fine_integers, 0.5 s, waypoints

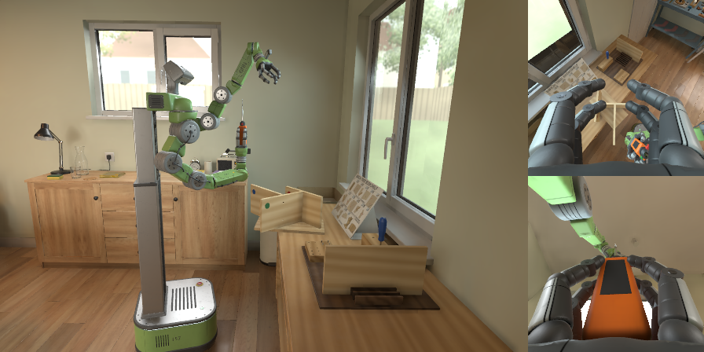R 397 -27 1265, 3 -1 100, -26 -97 0, 30, tips 19 -22 145, 18 23 145, -18 26 146, -18 -25 146. L 548 -111 1537, 27 -68 -68, -93 -38 0, 30, tips 19 23 146, 18 -23 147, -18 -23 146, -18 23 147. Base. Camera 72 -1727 1362, 25 95 -20, 97 -26 1
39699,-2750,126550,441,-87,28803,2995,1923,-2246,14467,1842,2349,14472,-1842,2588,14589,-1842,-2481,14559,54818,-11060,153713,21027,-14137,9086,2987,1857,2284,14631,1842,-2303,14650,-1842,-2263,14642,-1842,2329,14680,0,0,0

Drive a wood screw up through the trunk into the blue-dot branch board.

39668,-2816,114542,437,-96,28802,1550,1813,1274,12652,1842,-2551,11172,-1792,-2454,11545,-1742,2500,11462,54827,-11181,141631,21034,-14143,9078,3027,1857,2352,14570,1842,-2247,14655,-1842,-2253,14651,-1842,2402,14656,-2,-21,-3
